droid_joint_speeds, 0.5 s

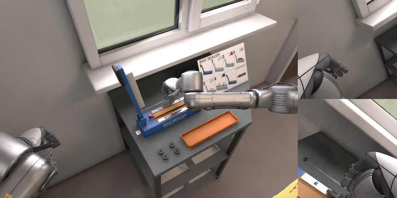R joints 35 34 -53 105 11 -80 68, 656 -140 824, 7 -1 -100, 100 -6 7, 13, tips 16 36 134, 25 65 135, 7 65 135, -11 44 71. L joints 23 81 -33 130 51 -60 58, 562 367 971, -1 -9 -100, -100 6 0, 104, tips 9 10 133, 25 -112 135, 6 -113 135, -11 -113 131. Torso joints 731. Base. Camera 152 238 1506, 60 -32 -73, -52 -85 -5

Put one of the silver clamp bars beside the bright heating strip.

[-0.04, -0.03, -0.03, -0.09, -0.06, 0.09, 0.01, 0.88, 0.000, 0.000, 0.000, 0.000, 0.000, 0.000, 0.000, 0.000, 0.000, 0.000, 0.000, 0.000, 0.00, 0.00, 0.00, 0.00, 0.00, 0.00, 0.00, 0.00, 0.000, 0.000, 0.000, 0.000, 0.000, 0.000, 0.000, 0.000, 0.000, 0.000, 0.000, 0.000, 0.000, 0.000, 0.000, 0.000]
